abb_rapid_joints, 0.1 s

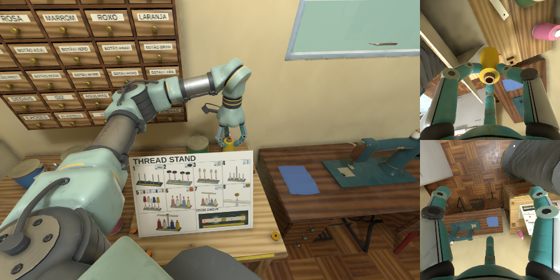R joints 155 56 -114 102 -110 150 76, 336 -338 1404, 0 0 -100, 0 100 0, 142, tips 0 -82 147, 71 41 147, -71 41 147. L joints 87 44 -77 92 -136 125 49, 535 267 1116, 0 0 -100, 71 70 0, 32, tips 0 22 146, 21 -12 146, -23 -14 146. Torso joints 487. Base. Camera 96 48 1532, 63 43 -65, 57 -82 0
T_ROB_R: MoveAbsJ [155.1,56.1,-113.9,102.2,-110.5,149.9,75.6], vmax, fine, tool0;
T_ROB_R: g_MoveTo 142.1;
T_ROB_R: Set_thumb [0.0,-81.8,146.7];
T_ROB_R: Set_index [70.7,40.8,146.7];
T_ROB_R: Set_middle [-70.7,40.8,146.7];
T_ROB_L: MoveAbsJ [86.9,44.0,-77.2,92.1,-135.8,125.0,48.6], vmax, fine, tool0;
T_ROB_L: g_MoveTo 32.3;
T_ROB_L: Set_thumb [0.0,22.0,146.4];
T_ROB_L: Set_index [20.6,-12.2,146.0];
T_ROB_L: Set_middle [-22.9,-13.5,146.4];
Set_torso [487.4];
Set_base [0.0,0.0,0.0];

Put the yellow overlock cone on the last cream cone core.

T_ROB_R: MoveAbsJ [155.3,55.9,-114.0,102.0,-110.5,150.0,75.4], vmax, fine, tool0;
T_ROB_R: Set_middle [-70.7,40.8,146.8];
T_ROB_L: MoveAbsJ [86.0,54.9,-76.4,101.3,-134.1,125.2,47.0], vmax, fine, tool0;
T_ROB_L: g_MoveTo 17.5;
T_ROB_L: Set_thumb [0.0,7.1,140.0];
T_ROB_L: Set_index [2.9,-1.9,137.1];
T_ROB_L: Set_middle [-3.7,-0.7,136.4];
Set_base [0.0,-0.1,0.0];
